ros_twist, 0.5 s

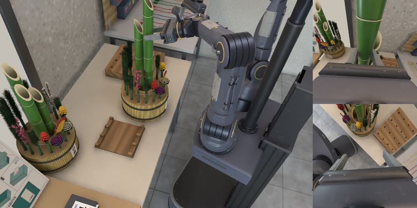R 429 -206 422, 13 28 -95, 91 -41 0, 110. L 476 56 491, 89 29 -35, 32 -95 3, 41. Base. Camera -61 873 1142, 34 -58 -74, -84 -54 3

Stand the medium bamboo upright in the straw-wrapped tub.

right_twist: {linear: {x: 0.000, y: 0.000, z: 0.000}, angular: {x: 0.00, y: 0.00, z: 0.00}}
right_gripper: {position: 0.110}
left_twist: {linear: {x: 0.007, y: 0.000, z: -0.186}, angular: {x: 0.00, y: -0.02, z: 0.00}}
left_gripper: {position: 0.030}
cmd_vel: {linear: {x: 0.000, y: 0.000}, angular: {z: 0.000}}
